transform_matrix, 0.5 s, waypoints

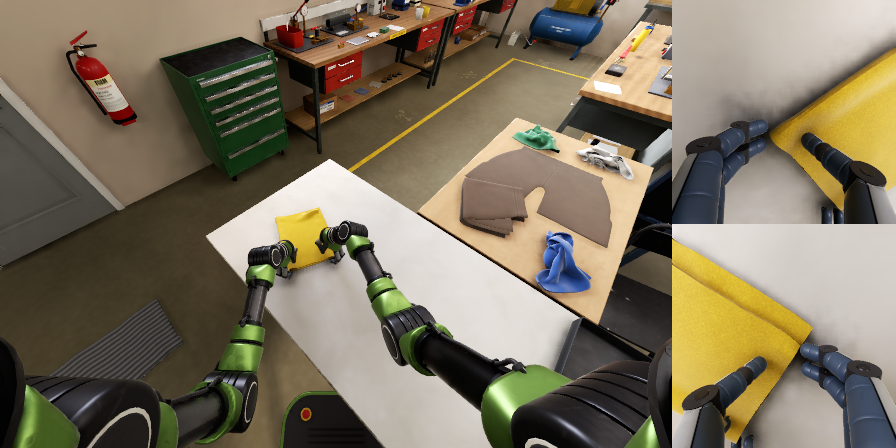R 637 30 24, 6 10 -99, -56 -82 -12, 36, tips 0 -27 145, 12 26 147, -12 26 147. L 584 173 24, 11 -4 -99, 93 -35 12, 36, tips 0 27 145, 12 -26 146, -12 -26 147. Base. Head 0 52. Camera 110 1 889, 62 0 -79, 0 -100 0
right matrix: 0.829 -0.557 0.059 0.637 -0.560 -0.822 0.103 0.030 -0.009 -0.118 -0.993 0.024; gripper: 0.036; thumb: 0.000 -0.027 0.145; index: 0.012 0.026 0.147; middle: -0.012 0.026 0.147
left matrix: 0.349 0.931 0.110 0.584 0.937 -0.346 -0.045 0.173 -0.003 0.119 -0.993 0.024; gripper: 0.036; thumb: 0.000 0.027 0.145; index: 0.012 -0.026 0.146; middle: -0.012 -0.026 0.147
base: 0.000 0.000 0.000
head: 0.001 0.902

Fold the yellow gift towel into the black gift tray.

right matrix: 0.833 -0.550 0.058 0.638 -0.553 -0.827 0.103 0.030 -0.009 -0.118 -0.993 0.020; gripper: 0.037; thumb: 0.000 -0.028 0.146
left matrix: 0.349 0.931 0.111 0.584 0.937 -0.346 -0.045 0.173 -0.003 0.120 -0.993 0.020; index: 0.012 -0.027 0.147; middle: -0.012 -0.027 0.147
head: 0.000 0.903
